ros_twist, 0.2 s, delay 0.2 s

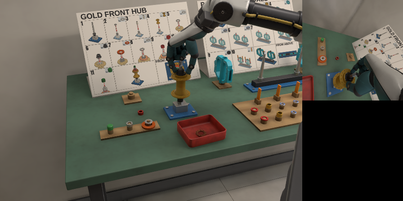R 455 -431 141, -1 -1 -100, 100 9 -1, 13, tips 15 27 124, 16 67 125, 7 43 69, -10 42 60, -21 39 55. Base. Camera 164 245 458, 44 -75 -50, -87 -49 -4

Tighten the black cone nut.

twist: {linear: {x: 0.003, y: -0.002, z: 0.000}, angular: {x: 0.01, y: 0.00, z: 1.57}}
gripper: {position: 0.015}
thumb: {thumb_x: 0.000, thumb_y: 0.000, thumb_z: 0.000}
index: {index_x: 0.000, index_y: 0.000, index_z: 0.000}
middle: {middle_x: -0.001, middle_y: -0.006, middle_z: 0.002}
ring: {ring_x: 0.000, ring_y: 0.000, ring_z: 0.000}
little: {little_x: 0.000, little_y: 0.000, little_z: 0.000}
cmd_vel: {linear: {x: 0.000, y: 0.000}, angular: {z: 0.00}}
